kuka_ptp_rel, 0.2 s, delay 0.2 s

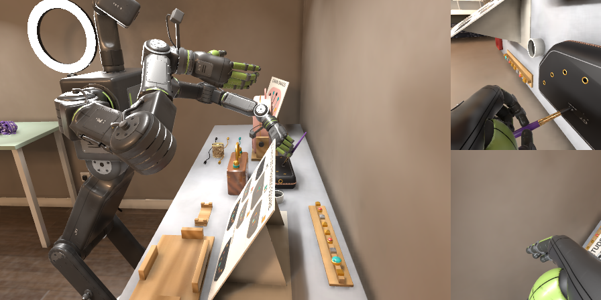R joints 86 37 -50 142 -135 88 -8, 412 -19 509, 45 89 -2, 82 -43 -38, 96, tips 15 -12 123, 21 106 124, 4 106 125, -13 107 122, -28 104 102. L joints 53 67 -69 90 119 -30 -121, 564 313 116, 78 0 -63, 8 99 9, 0, tips 18 -36 106, 19 -54 108, 7 -45 63, -10 -43 56, -22 -42 51. Torso joints 456. Base. Camera 557 -863 577, -21 91 -35, 98 21 -5

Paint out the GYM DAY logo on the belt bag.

L: PTP_REL {A1 -0.54, A2 0.13, A3 0.67, A4 -0.60, A5 0.83, A6 -0.56, A7 -1.14}
